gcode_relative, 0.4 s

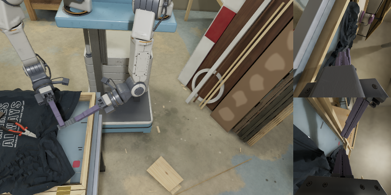R 780 -203 70, 81 47 -34, 30 17 94, 0. L 759 -145 70, 35 -87 -36, 47 -17 87, 0. Camera 1173 7 702, -63 13 -77, 9 99 10

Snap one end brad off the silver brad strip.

T1 G91 G1 X0.0 Y0.0 Z0.0 A0.0 B0.0 C0.0 S0.0
T2 G91 G1 X-0.9 Y2.3 Z0.9 A4.4 B2.5 C-2.0 S0.0
